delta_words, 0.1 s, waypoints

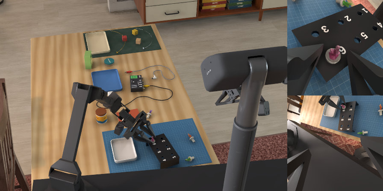R 269 979 1166, -68 72 12, 60 46 65, 66. L 13 1265 1275, 72 62 -33, -41 0 -91, 33. Camera 2050, -1 63 78, 100 1 0

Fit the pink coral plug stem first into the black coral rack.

R away 1 tipaway 0 L right 0 tipaway 0 close 24
